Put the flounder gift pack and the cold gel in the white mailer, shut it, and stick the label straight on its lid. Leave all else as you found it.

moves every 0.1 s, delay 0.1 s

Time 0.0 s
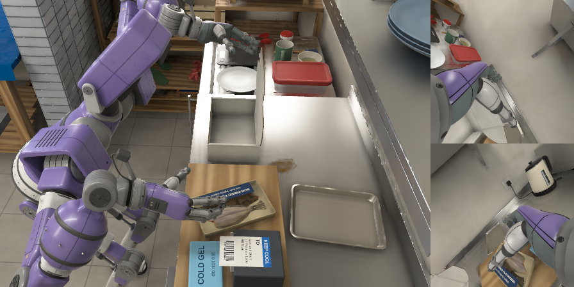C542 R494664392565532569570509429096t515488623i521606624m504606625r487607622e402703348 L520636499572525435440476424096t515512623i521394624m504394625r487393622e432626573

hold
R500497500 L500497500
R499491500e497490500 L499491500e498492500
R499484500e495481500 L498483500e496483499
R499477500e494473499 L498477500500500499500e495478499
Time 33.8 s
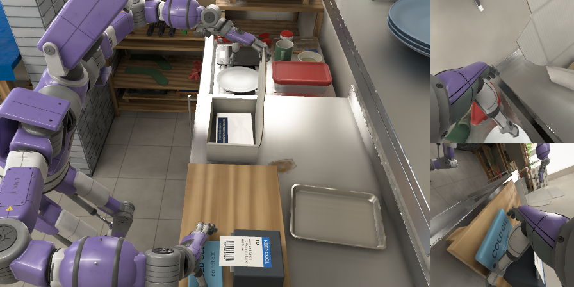C542 R496710369550586503497498600096t515466608i521628609m504628610r487629606e404659346 L531691570528595486410532529096t515525616i521382617m504381618r488380613e423654594

Rt500511509i500488509m500488509r500488509
Rt500504504i500487509m500488509r500488509
Rt501498498i500499501m500501499r500496503
Rt501502500i500499500
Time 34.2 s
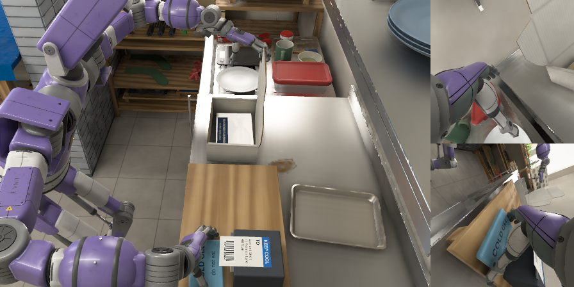C542 R496709370550586503497498600096t515470613i521619617m504618619r487616617e404659346 L531691570528595486410532529096t515525616i521382617m504381618r488380613e423654594

Rt501505502i500500499m500502497
Rt500507504i500494502m500497501r500498501
Rt500506503i500492503m500495502r500497502
Rt500505503i500491505m500496503r500496502
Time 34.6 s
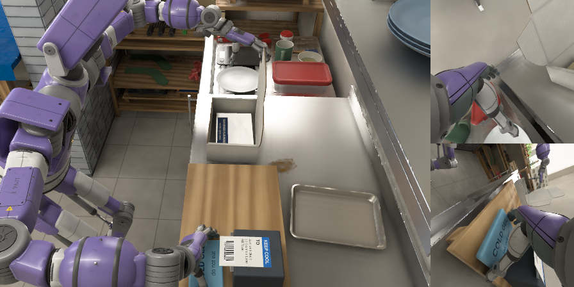C542 R496710369550586503497498600096t515474615i521618616m504618617r487615617e404659346 L531691570528595486410532529096t515525616i521382617m504381618r488380613e423654594

Rt500507503i500491505m500497502
Rt500508504i500490505m500496502r500498501
Rt500508504i500488505
Rt500507503
hold
R500500500
R500491501
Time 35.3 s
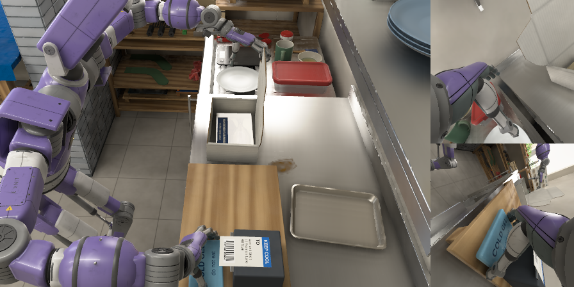C542 R496709369550586503497498600096t515477617i521619616m504618618r488612618e404659346 L531691569528595486410532529096t515525616i521382617m504381618r488380613e423654594

R500482504
R499478516t498504501i500488505m500495501
R499481531501501500500
R500490544
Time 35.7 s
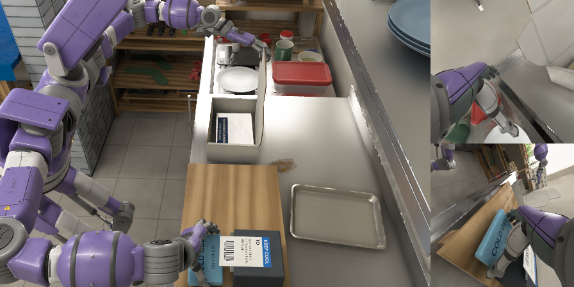C542 R496703374550586503498498600096t516477617i521619616m504618618r488612618e403657346 L531691569528595486410532529096t515525616i521382617m504381618r488380613e423654594

R500501551500501500500
R502505554
R504503554
R507497555501501500500t497503501i499486506m500494502
